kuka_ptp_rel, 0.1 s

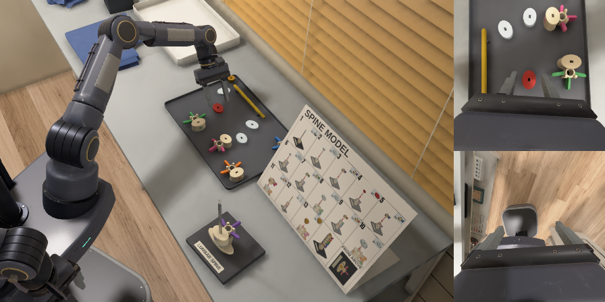R joints -20 8 3 104 -19 77 29, 369 -151 1043, 0 0 -100, 0 -100 0, 110. L joints 106 47 43 59 -7 74 68, 192 708 828, 42 -27 -87, -54 -84 0, 51. Torso joints 466. Base. Camera 866 -298 1981, -35 55 -76, 85 53 -1

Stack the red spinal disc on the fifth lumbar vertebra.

L: PTP_REL {A1 -0.25, A2 0.74, A3 -0.36, A4 0.00, A5 -0.13, A6 -0.71, A7 -0.28}
